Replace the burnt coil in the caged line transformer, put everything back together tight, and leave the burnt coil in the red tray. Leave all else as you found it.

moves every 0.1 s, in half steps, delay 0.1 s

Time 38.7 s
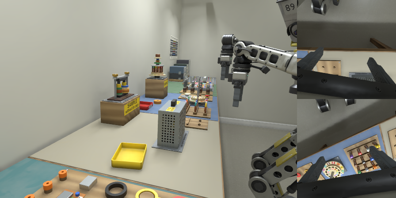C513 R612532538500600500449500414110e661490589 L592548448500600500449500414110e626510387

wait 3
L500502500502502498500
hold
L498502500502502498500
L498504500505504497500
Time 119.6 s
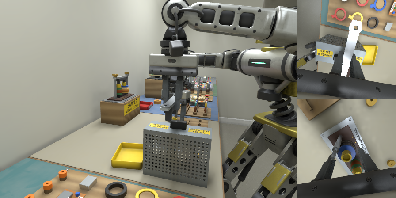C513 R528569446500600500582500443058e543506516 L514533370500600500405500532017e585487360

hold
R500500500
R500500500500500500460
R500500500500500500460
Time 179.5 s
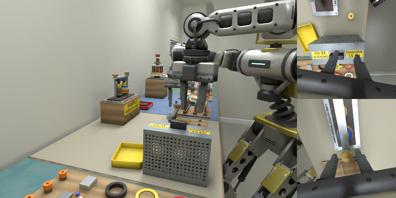C513 R531554455500600500400500491044e544496526 L529537381500600500583500444038e596478353

R500502500502384500500
R500500500500384500500
R500498500500382500500e500502500
R500500500500382500500
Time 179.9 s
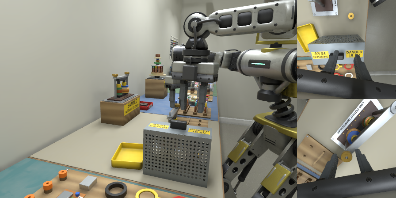C513 R531554455500600500445500417044e544498526 L529537381500600500583500444038e596478353

R500500498500382500500
R500500500500382500500
R500502500500382500500
R500502500500382500500
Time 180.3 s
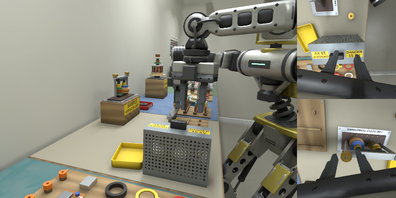C513 R531554455500600500531500405044e544500526 L529537381500600500583500444038e596478353

R500500500500400500460e500498500
R500500500500482500460
R500500500500570500470
R500500500500608500500
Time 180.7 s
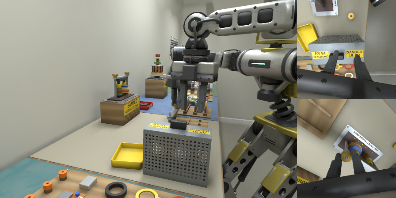C513 R531554455500600500535500406025e544499526 L529537381500600500583500444038e596478353

R500500500500614500500
R500500500500616500500
R500500500500616500500
R500500500500616500500e502486500
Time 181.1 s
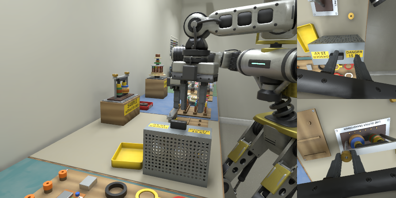C513 R531554455500600500441500419025e544499526 L529537381500600500583500444038e596478353

R500500500500616500500
R500500500500616500500
R500498500500616500500
R500498500500616500500
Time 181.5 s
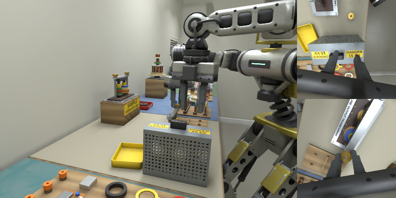C513 R531554455500600500400500494025e544496525 L529537381500600500583500444038e596478353

R500498500500616500500
R500498500500616500500
R500498500500616500500e502488500
R500498500500616500500
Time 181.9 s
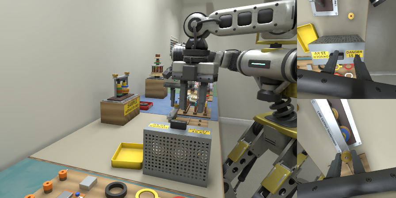C513 R531554455500600500425500566025e544495525 L529537381500600500583500444038e596478353

R500498500500616500500
R500498500500614500500
R500498500500614502500e504484503
R500498500500616502500
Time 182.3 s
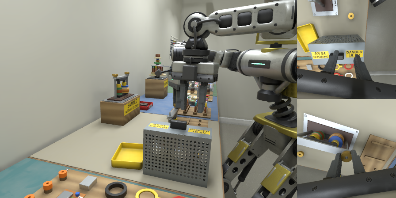C513 R531554455500600500514500599025e545492525 L529537381500600500583500444038e596478353

R500498500500616500500
R500498500498616500500
R500498500498616500500
R500498500500616500500e504482499
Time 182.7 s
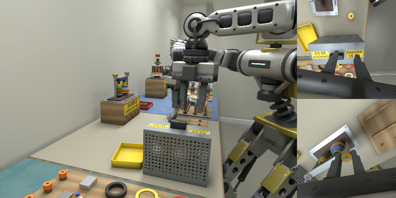C513 R531554455500600500585500553025e545490525 L529537381500600500583500444038e596478353

R500498500500608500500
R500498500500568500500
R500498500500524500500
hold
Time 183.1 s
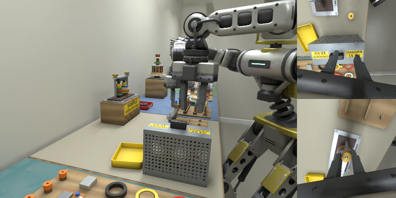C513 R531554455500600500599500515023e546488524 L529537381500600500583500444038e596478353

hold
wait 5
R500496500500512500500
R500496500500520500500
hold
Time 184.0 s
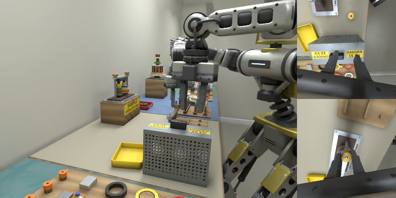C513 R531554455500600500600500510023e546488524 L529537381500600500583500444038e596478353

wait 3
R500496500500504500500
hold
hold
R500494500500454500521
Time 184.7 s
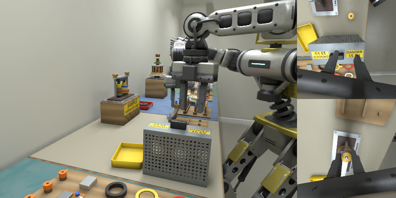C513 R531554455500600500599500511023e546488524 L529537381500600500583500444038e596478353

R500494500500404500500
R500496502500386500500
R502502502500384500500
R502502500500384500500
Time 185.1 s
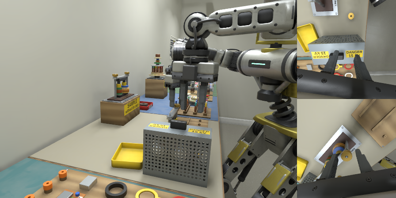C513 R531553455500600500564500576044e545490525 L529537381500600500583500444038e596478353

R500502500500384500500e498508500
R498500500500384500500
R500500500500384500500
R500500500500384500500
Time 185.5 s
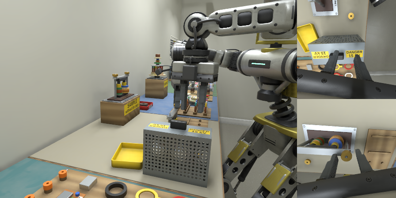C513 R531553455500600500471500596044e545493525 L529537381500600500583500444038e596478353

R500500500500398500460
R500500500500480502460
R500502500500568500461
R500502500500606500500e503484496
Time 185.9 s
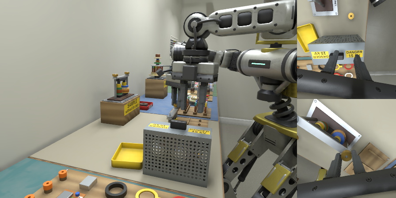C513 R531553455500600500475500597025e544494526 L530537381500600500583500444038e596478353

R500500500500612500500
R500500502500614500500
R500500500500616500500
R500500500500616500500
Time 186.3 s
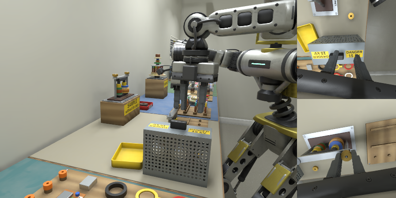C513 R531553455499600500547500588026e545491525 L529537381500600500583500444038e596478353

R500500500500616500500
R500500500500616500500
R500500500500606500500e504482499
R500500502498568500500
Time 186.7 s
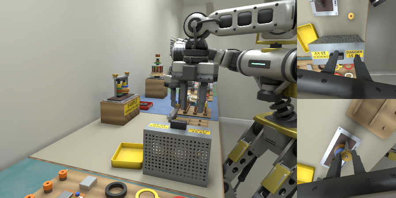C513 R531553455499600500598501519026e546488524 L529537381500600500583500444038e596478353

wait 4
R500500500
R500502500
R500504500
hold
hold
R500504500500512500500
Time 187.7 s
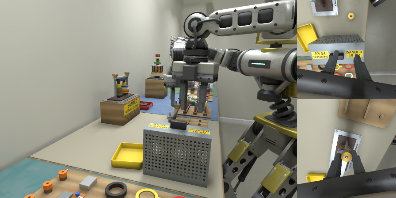C513 R531553455500600500599501515025e546487525 L530537381500600500583500444038e596478353

R500504500500520500500
R500504500500514500500
hold
hold
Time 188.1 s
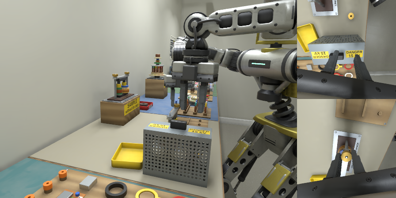C513 R531553455499600500600501506025e546487525 L530537381500600500583500444038e596478353

R500504500500502500520 L513520520
R500498500 L527542543
R502470500500500500500 L540560563
R507442507500498500500 L548574577
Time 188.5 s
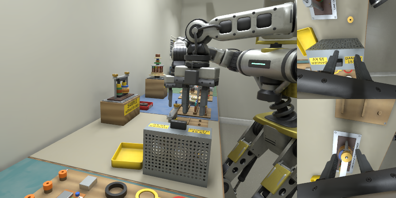C513 R531551455500600500600500505044e546486525 L535546390500600500583500444038e596480353

R534444540500488500500 L546586575e480512513
R560458575500478500500 L538590563
R576472594500474500500 L524580538
R583482599502472500497 L510564512
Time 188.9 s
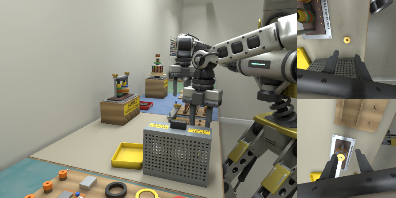C513 R542541469499600499598501519044e552482541 L543564403500600500583500444038e591484355

R583486599502472498500 L500534500
R580486594502474498500 L498510500
R564490578500478498500
R546494554500484498500
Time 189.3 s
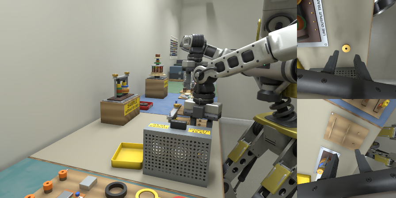C513 R559538489499600499593501537041e563484561 L543569403500600500583500444038e590487355

R524496528502490498500
R509500510
Re502492500
hold
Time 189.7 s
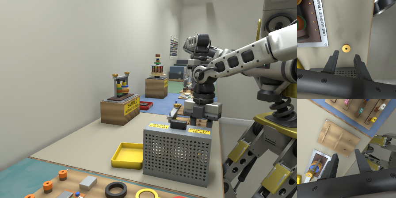C513 R562538492499600500591500541041e566485564 L543569403500600500583500444038e590486355

hold
L500518500
L500538500
L500552500
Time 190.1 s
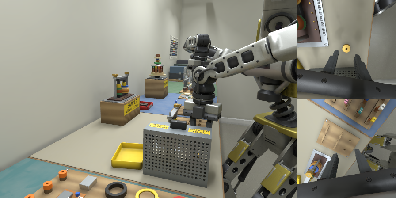C513 R562538492500600500591500541041e566484564 L543572403500600500583500444038e589489356

L500554500e484522510
L500546500
L502532500
L500516500500500500500
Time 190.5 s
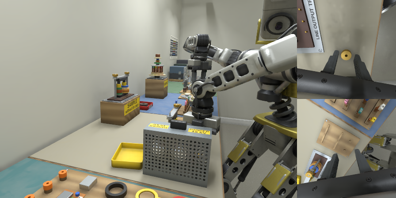C513 R562538492500600500591500541041e566484564 L543583403500600500583500444038e586493357

L500504500500500500462
hold
hold
hold
